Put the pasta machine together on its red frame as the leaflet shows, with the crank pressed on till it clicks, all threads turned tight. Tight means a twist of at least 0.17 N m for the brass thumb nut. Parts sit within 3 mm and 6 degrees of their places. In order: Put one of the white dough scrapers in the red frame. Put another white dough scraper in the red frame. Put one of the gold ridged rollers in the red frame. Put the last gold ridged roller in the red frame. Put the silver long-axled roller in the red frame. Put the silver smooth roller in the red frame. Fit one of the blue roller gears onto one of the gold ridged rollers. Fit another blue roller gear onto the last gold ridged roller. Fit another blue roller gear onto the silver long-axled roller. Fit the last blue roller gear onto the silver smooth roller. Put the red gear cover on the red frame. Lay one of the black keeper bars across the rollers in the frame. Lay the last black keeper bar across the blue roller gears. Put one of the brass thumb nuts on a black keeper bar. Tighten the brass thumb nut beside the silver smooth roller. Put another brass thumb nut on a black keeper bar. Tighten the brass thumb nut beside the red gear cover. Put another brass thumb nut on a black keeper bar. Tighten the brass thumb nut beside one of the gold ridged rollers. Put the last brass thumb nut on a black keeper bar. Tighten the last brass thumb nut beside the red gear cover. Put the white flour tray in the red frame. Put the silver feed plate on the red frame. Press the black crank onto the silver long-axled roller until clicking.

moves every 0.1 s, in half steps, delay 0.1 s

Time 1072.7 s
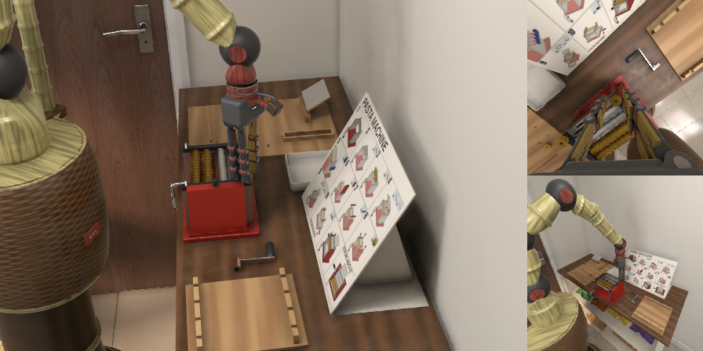C531 R482713613499600498447498415032e407570620

hold
R496498499500500500480
hold
hold
hold
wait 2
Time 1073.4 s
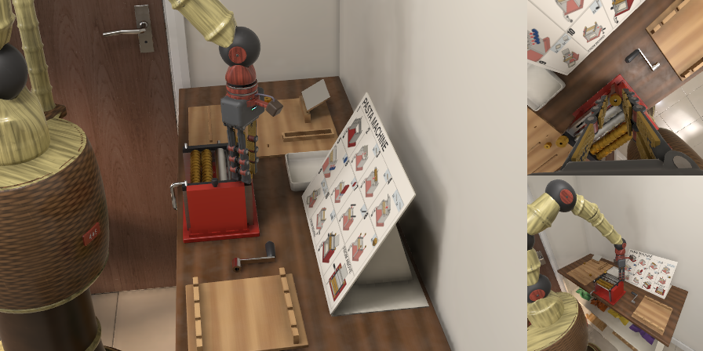C531 R482713613499600499447498415026e406571620

hold
R498496498
R498496498500508500500
R498496498500542500500
R498496498498582498500
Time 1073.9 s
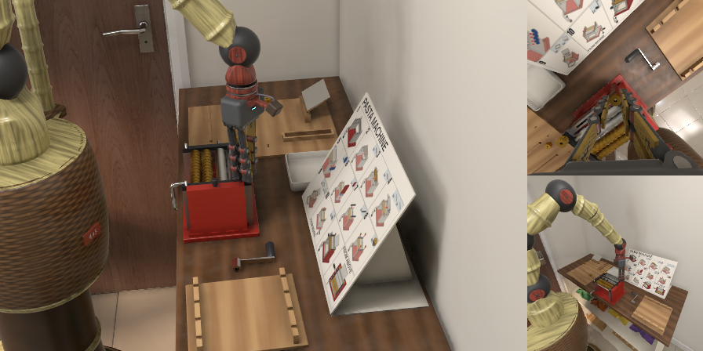C531 R482713613498600499445498416022e406571620

R498496498498602498500
R498496498498606498500
R498496498500606498500
R498496498498608498500
R498496498498608498500
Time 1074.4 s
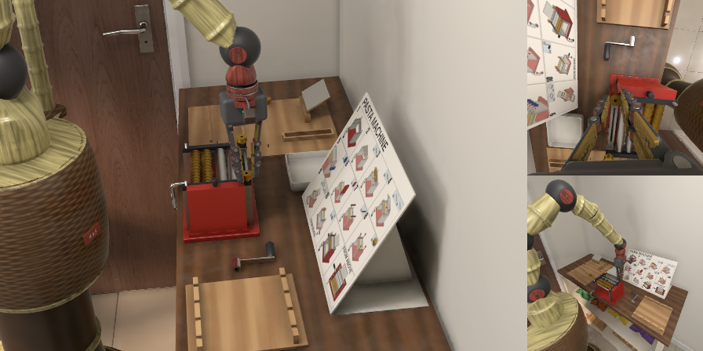C531 R482713612498600499401498485022e407571620

R498496498498606498500
R498496498498606498500
R498496498498608498500
R498496498498608498500
R498496498498606498500
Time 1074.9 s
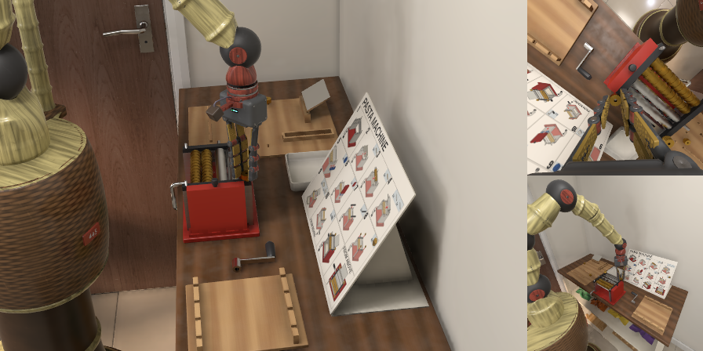C531 R482713612498600499431499572022e407571620

R498496498498606498500
R498496498497606497500
R498496498497608497500
R498496498498608498500
R498496498498606498500
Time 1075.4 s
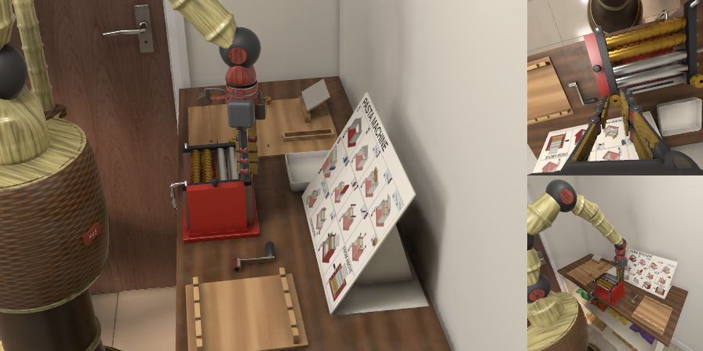C531 R482714612498600499519502598022e407571620

R498496498498606498500
R498496500498608498500
R498496500498600498500
R498496500498566498500
hold
